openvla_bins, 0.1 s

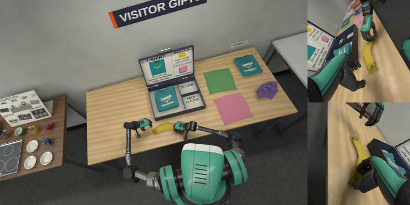R 215 240 1498, 13 45 88, -89 -34 30, 33, tips 15 22 124, 21 70 125, 4 70 126, -12 71 121, -28 74 110. L -53 210 1458, 17 45 88, -83 54 -11, 42, tips 15 -18 124, 21 -75 126, 4 -75 125, -13 -76 122, -28 -78 109. Base. Camera 2270, -16 -46 -87

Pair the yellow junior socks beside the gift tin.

127 128 128 128 128 128 64 128 129 128 128 127 128 128 127 128 128 127 128 128 127 128 128 128 128 128 128 128 112 128 128 128 128 128 128 128 128 128 128 128 128 128 128 128 128 128 128
